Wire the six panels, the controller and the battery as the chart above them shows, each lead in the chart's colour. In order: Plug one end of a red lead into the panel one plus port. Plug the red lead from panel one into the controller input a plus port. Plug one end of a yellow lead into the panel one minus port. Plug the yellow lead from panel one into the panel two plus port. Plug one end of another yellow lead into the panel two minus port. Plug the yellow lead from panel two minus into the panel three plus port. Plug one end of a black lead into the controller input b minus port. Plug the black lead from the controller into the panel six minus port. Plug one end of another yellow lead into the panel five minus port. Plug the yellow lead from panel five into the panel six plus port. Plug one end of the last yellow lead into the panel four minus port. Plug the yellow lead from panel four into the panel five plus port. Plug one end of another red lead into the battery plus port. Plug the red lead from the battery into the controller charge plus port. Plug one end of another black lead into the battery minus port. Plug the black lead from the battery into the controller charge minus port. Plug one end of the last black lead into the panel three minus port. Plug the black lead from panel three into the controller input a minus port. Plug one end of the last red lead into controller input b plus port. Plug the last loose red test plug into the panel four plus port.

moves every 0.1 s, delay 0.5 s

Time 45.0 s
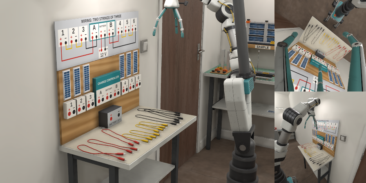C516 R546577811500600500457500410175t500404700i583548700m417548700e624548818

R501499498
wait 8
R501499498
R505503498t500506500i495497500m505497500
R509507498t500512500i490494500m510494500e508506513
R514511498t500512500i490494500m510494500e512509520
R516513498t500511500i491495500m509495500e513511523
R513510498t500511500i490495500m510495500e510509518
Rt500511500i490495500m510495500
R502501498t500511500i491495500m509495500
Rt500511500i491494500m509494500
Rt500511500i491494500m509494500
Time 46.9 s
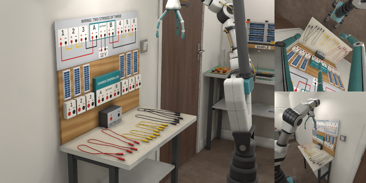C516 R549580811500600500457500409155t500416700i573542700m427542700e627549821

Rt500511500i490494500m510494500
Rt500511500i490494500m510494500
Rt500511500i490494500m510494500
R501498496t500511500i490494500m510494500
Rt500512500i490494500m510494500
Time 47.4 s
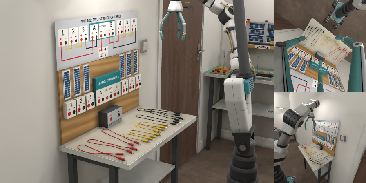C516 R551582811500600500457500410120t500434700i558534700m442534700e629551825

Rt500512500i490494500m510494500
Rt500512500i489494500m511494500
Rt500512500i489494500m511494500
Rt500513500i489494500m511494500
Rt500513500i489494500m511494500
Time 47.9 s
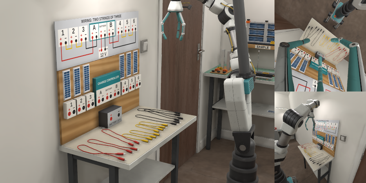C516 R551582811500600500457500410081t500454700i541523700m459523700e629551825

Rt500513500i489494500m511494500
Rt500513500i489494500m511494500
Rt500506500i490494500m510494500 B500501500
Rt500505500i495497500m505497500 B503506499
Rt500503499i497498499m503498499 B508515496
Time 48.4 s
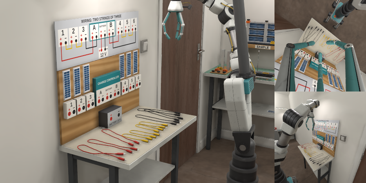C516 R551582811500600500457500410042t500474700i525514700m475514700e629551824

Rt500508498i493496497m507496497 B514526494
Rt500500499i499499500m501499500 B520536492
R497498492t500498501 B524544490
Rt500496501 B528550489
B530554488
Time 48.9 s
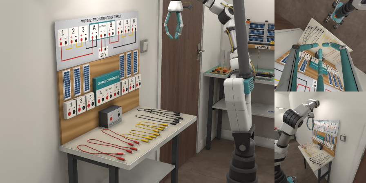C516 R551582811500600499457499410015t500486700i512507700m488507700e629551824

B532556487
B532557486
B531556487
B530553488
B527548489
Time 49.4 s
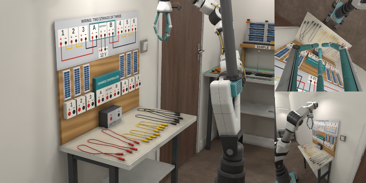C516 R532582798500600500454500411012t500487699i511506700m489506700e612550810

B523542490
B519534492
B514525495
B508515497
hold
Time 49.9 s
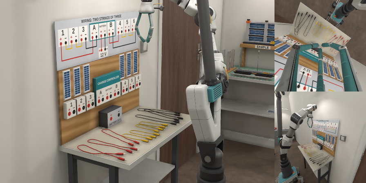C516 R508582783500600500450500413012t500487699i511506700m489506700e590551792

hold
hold
hold
hold
hold
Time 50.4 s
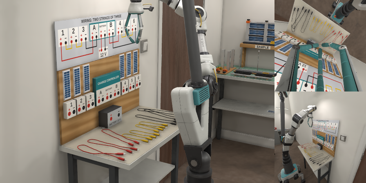C516 R496582776500600500448500415012t500487699i511506700m489506700e577551783

hold
hold
hold
hold
R501498498
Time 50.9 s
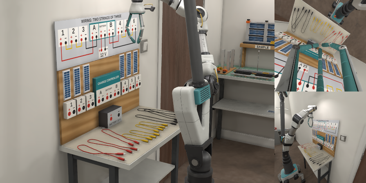C516 R497582778500600499448499415012t500487699i511506700m489506700e577551783

R501495497
R502491497e498498506
R502485497e499493507
R502480497e500486505
R502475497e501480500
R501472498e501476497
R501467498501500501500e500473495
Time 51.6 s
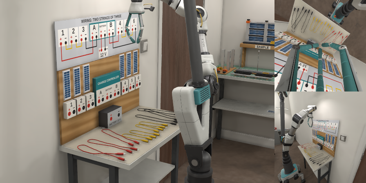C516 R497581777500600500448500415012t500487699i511506700m489506700e576551782

R501465498e499473494
R500467498e498474495
R500471498500500500500e499475496
R499475499e500476498
R500475499e500476498
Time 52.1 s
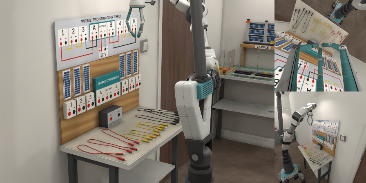C516 R498573776500600500448500415012t500487699i511506700m489506700e576544782

R500475498e500476499
R500474498e500476499
R500474498e500476499
R500474498e500476499
R500474499e499476499
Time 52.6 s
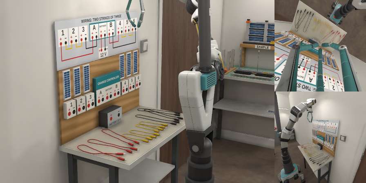C516 R498560776499600500448500415012t500487699i511506700m489506700e576532779

R500474499e499477500
R500474499500500500500e499477500
R500475498e500477500
R500476498e500477501
R499476498e500477501
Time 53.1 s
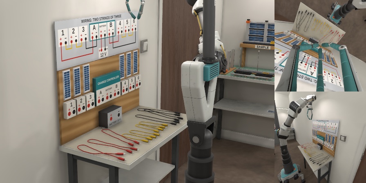C516 R498549776499600500448500415012t500487699i511506700m489506700e576521778

R499475498e499476501
R500474498e499476501
R500475498e500476501
R500475498e500477502
R500476498e500477502
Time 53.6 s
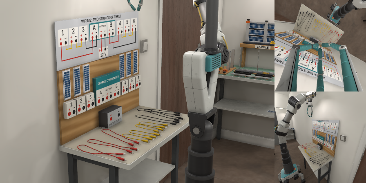C516 R497538777500600500448500415012t500487699i511506700m489506700e575510777

R500475498e499477502
R500476498e500477502
R500475498e500477502
R500474498e500476502
R501474498e500476502
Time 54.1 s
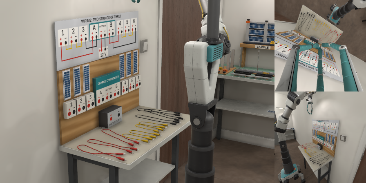C516 R497528777500600500448500415012t500487699i511506700m489506700e575500776

R501476498e501477503
R501481498e503478504
R500486498e502483504
R500491498e502489503
hold
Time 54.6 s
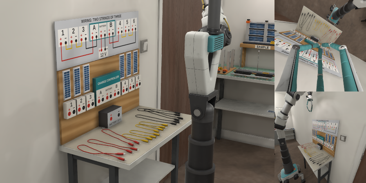C516 R497518777500600500448500415012t500487699i511506700m489506700e575489776

hold
hold
hold
R499502497499499500500
R494511496496498500500
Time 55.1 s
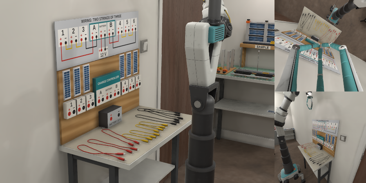C516 R497510777499600500448500415012t500487699i511506700m489506700e576481777

R487523493492497501500
R480537490487496503500e498517522
R475550485482495504500e499523528
R472560477476496505500e499529534
R471567469471498505500e499537540
R472570461465501505500e501544543
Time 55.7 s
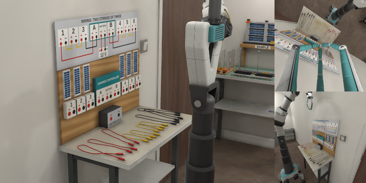C516 R495514776499600496450496414012t500487699i511506700m489506700e575482779

R474570455460506504500e505550545
R477566451456511503500e509556545
R481561451454518500500e514560544
R483556455453524496500e519563541
R485553462454530491500e524566538
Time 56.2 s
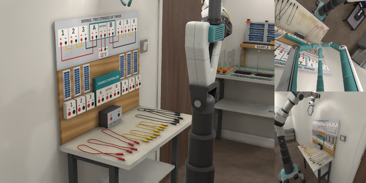C516 R484536766495594466455468417012t500487699i511506700m489506700e574491789

R488552472456534485500e528566533
R492556481459536480500e532564527
R498561488463536475500e534560521
R506567492467535470500e538555516
R514570494472532467500e538550511
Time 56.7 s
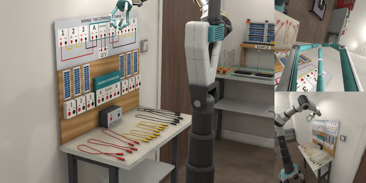C516 R473561744481555419441427464012t500487699i511506700m489506700e577513806

R522570492476527466500e537544507
R528566490481523468500e535536503
R531559487485518470500e532528501
R530549486488514474500e526520499
R526538486491510479500
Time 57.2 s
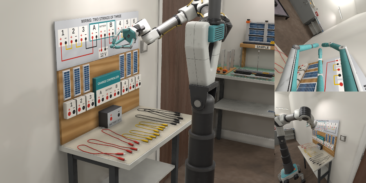C516 R469584737448519417421453539012t500487699i511506700m489506700e589538818

R520526489494506486500
R511514492497503492500
R505506495
hold
hold
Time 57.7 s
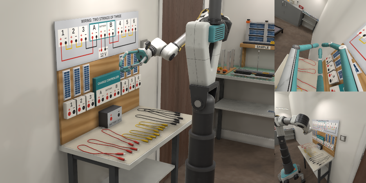C516 R480611734434526429427503568012t500487699i511506700m489506700e603554819

hold
hold
hold
R499499497
hold
hold
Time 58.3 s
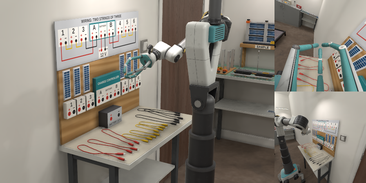C516 R484616733434529430431513571012t500487699i511506700m489506700e606557819

R499500497
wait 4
R499503497502500499500
R496508498504500498500
R491515499507501496500
R487522499509501494500
R484528500512502493500
R483533500515502492500
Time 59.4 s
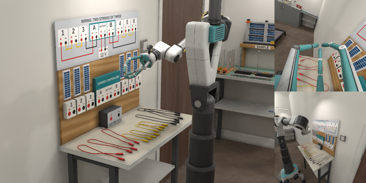C516 R484616732434529430431513571012t500487699i511506700m489506700e606557819

R481537501517502491500
R480539501519502489500
R479541501520502488500e462515498
R480540499521502488500e461521496
R483539498521501487500e461530493
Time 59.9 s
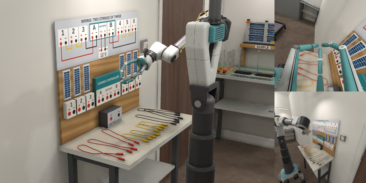C516 R479626733436542436432509573012t500487699i511506700m489506700e600558820

R485535497521501487500e460530491
R488532496521502486500e459536487
R491528494520502486500e460538484
R495523492518502485500e463542481
R500519491517501485500e466541479
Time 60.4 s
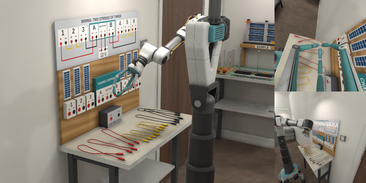C516 R471645735444568453434499576012t500487699i511506700m489506700e584564819

R504514490515501484500e469543476
R508510489513501484500e472542474
R511506489512501485500e476541473
R514504490510500485500e481539473
R516501491508499486500e484536473
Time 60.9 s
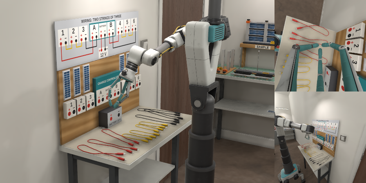C516 R468660735460588476435491575012t500487699i511506700m489506700e565579813

R516499493507499486500e488532475
R516498493506499488500e490527478
R514498494505499490500e492522481
R512498495503499492500e495518485
R509497497502500494500e497513489
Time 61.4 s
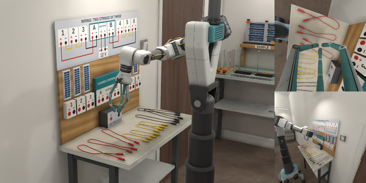C516 R474664732483598493433494574012t500487699i511506700m489506700e552600800

R506498498501500496500e499508493
hold
R501499498
hold
hold
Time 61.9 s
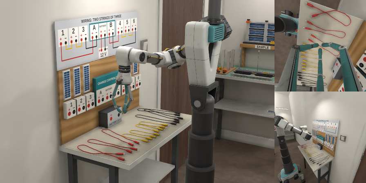C516 R480664731497600499431499572012t500487699i511506700m489506700e548609792

hold
hold
hold
R501499500
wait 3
R500499498501501500500
R501501498501508500500e499492505
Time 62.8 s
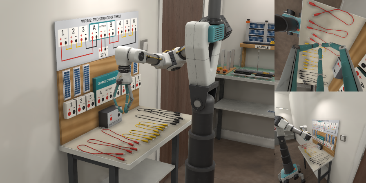C516 R481664731500600499431500572012t500487699i511506700m489506700e548611790

R503505498501517500500e499484511
R508513498500529500500e504488511
R513521498500538499500e512503506
R517528498500543499500
R519533498500545500500
R519536497500545500500
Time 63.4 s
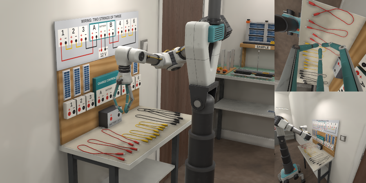C516 R481664731500600500435500576012t500487699i511506700m489506700e548608792

R519537497500545500500
R516535498500541500500
R513530499501535500500
R509524499501526500500
R506517499501518500500
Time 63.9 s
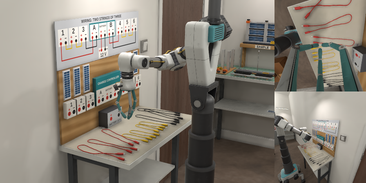C516 R486673731501600500480500598012t500487699i511506700m489506700e552612792

R503510498500510500500
hold
hold
hold
R500499499
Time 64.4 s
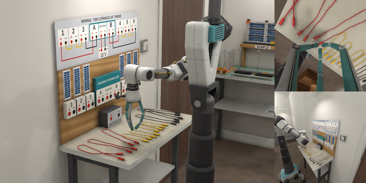C516 R493688730501600500536500593012t500487699i511506700m489506700e563624787

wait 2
R497505498501507501500
R493512496501513501500e505515485
R490517495500518501500e510529469
R490518495500519500500e515538456
R491518496501520500500e517541448
R492518496501519500500e516537446
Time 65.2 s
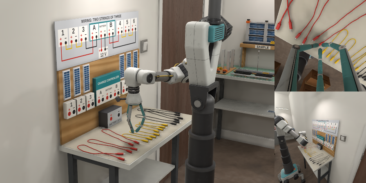C516 R494690730501600500544500590012t500487699i511506700m489506700e565626786

R493518496501517501500e513528454
R495518497501513501500e510519464
R497514498e507512475
R499511499e506508483
R500508499e505506487
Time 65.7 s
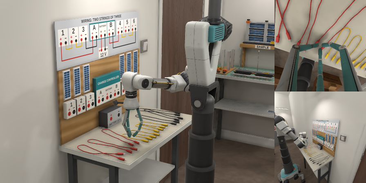C516 R490697729501600499564500577012t500487699i511506700m489506700e569638772

R500507498e504505488
R500506498e504505488
R500506498e503505489
hold
hold
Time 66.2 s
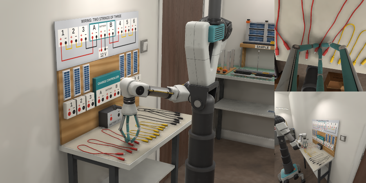C516 R488704728500600500576500565012t500487699i511506700m489506700e573646757

hold
R501501499i498499500e502501496
R501500499i496498500e502502493
Re502502493
Ri496497500
